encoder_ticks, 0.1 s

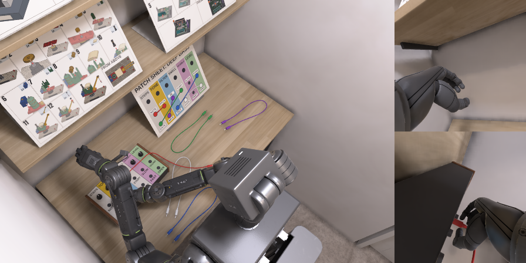R joints 29 6 -69 68 -60 -14 18, 543 126 875, 93 9 -34, -7 100 6, 10, tips 10 23 89, 15 55 91, 5 37 54, -9 35 47, -19 35 44. L joints 27 7 -22 107 -15 -64 57, 640 111 1127, 63 -26 -74, -76 -43 -49, 22, tips 13 -22 104, 18 -57 105, 3 -57 105, -10 -57 102, -23 -59 92. Torso joints 842. Base. Camera 36 285 2187, 30 -41 -86, -75 -66 6
2378,2111,1266,2818,1369,1892,2254,10,10,23,89,15,55,91,5,37,54,-9,35,47,-19,35,44,2361,2133,1798,3267,1877,1322,2702,22,13,-22,104,18,-57,105,3,-57,105,-10,-57,102,-23,-59,92,842,0,0,2048

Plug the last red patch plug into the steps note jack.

2381,2129,1241,2853,1408,1865,2231,13,14,22,90,15,57,91,5,37,59,-9,34,52,-18,33,47,2360,2132,1798,3266,1877,1323,2702,22,13,-22,104,18,-57,105,3,-57,105,-10,-58,102,-23,-58,92,842,0,0,2048
